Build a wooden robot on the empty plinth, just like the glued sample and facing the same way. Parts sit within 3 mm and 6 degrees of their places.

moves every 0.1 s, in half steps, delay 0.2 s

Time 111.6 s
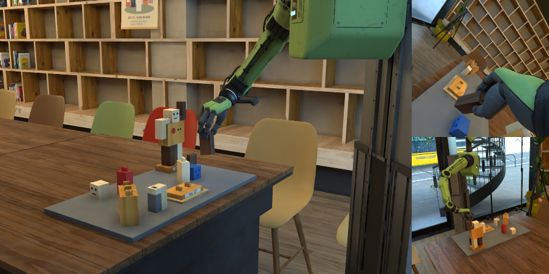C512 R501577601465593486450469419023t515526624i524563625m506565625r490543555e560487594

R448516415508498500500
R442514417514504504500
R441512422518508505500
R446508425521512508500
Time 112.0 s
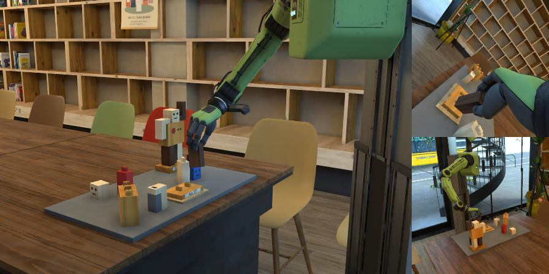C512 R490581582464593492452474416023t515526624i524563625m506565625r490543555e558485595

R462506437521512508500
R479504452520512504500
R491504465517510504500
R496504474511508503500
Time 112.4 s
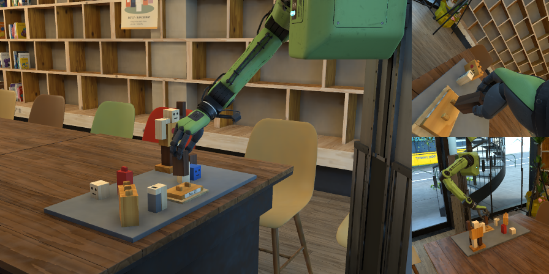C512 R481583569460591510445485418023t515526624i524563625m506565625r490543555e559487594

R501504480508506503500
R502502487507504502500
R502502493
hold
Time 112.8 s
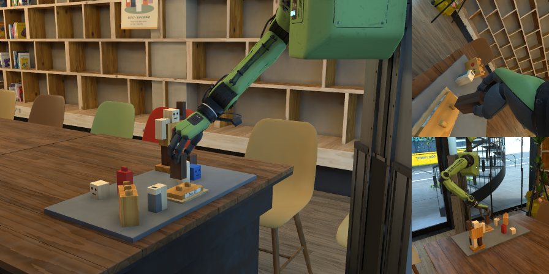C512 R481583565459589518442489419023t515526624i524563625m506565625r490543555e562490593

hold
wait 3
R500500500500502500500
hold
hold
